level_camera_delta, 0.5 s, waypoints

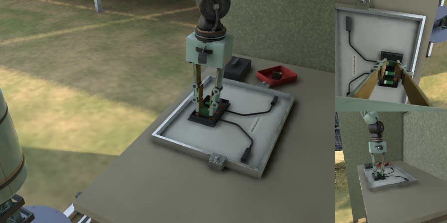R 119 586 905, 0 100 0, -87 0 49, 35. Base. Camera 635, -1 56 83, 100 1 0

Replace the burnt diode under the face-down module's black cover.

R500519499500500500465 B500500500
